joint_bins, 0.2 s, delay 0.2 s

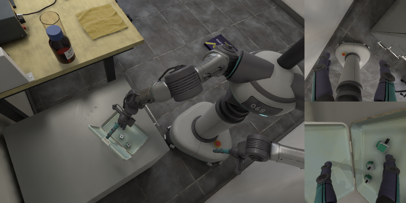R joints 115 19 -38 101 -47 44 -136, 361 -438 650, 66 -20 -73, -70 19 -68, 83, tips 0 -49 96, 8 56 94, -8 56 94. L joints 114 8 64 106 109 64 -2, 276 -9 707, 0 0 -100, 0 -100 0, 83, tips 0 50 96, 8 -49 97, -8 -49 97. Torso joints 102. Camera 516 -296 1363, -44 -8 -90, -41 91 12

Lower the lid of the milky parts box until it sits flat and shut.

142 118 124 143 134 124 124 77 128 133 125 128 123 127 128 123 127 128 128 128 128 128 128 128 255 128 128 128 128 128 128 128 128 128 128
